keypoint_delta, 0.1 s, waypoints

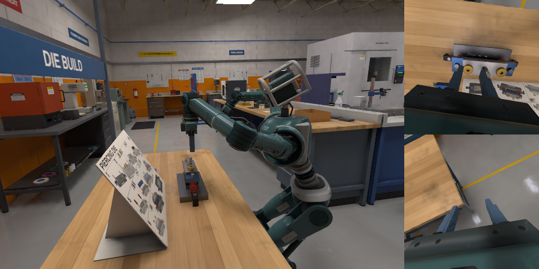R 97 260 1522, -63 77 6, 9 -1 100, 62. L -53 276 929, -1 100 0, 3 0 -100, 37. Base. Camera 445, -1 23 97, 100 4 0

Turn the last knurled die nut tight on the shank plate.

R500500499500500500500500500 L531478487509500501492500499
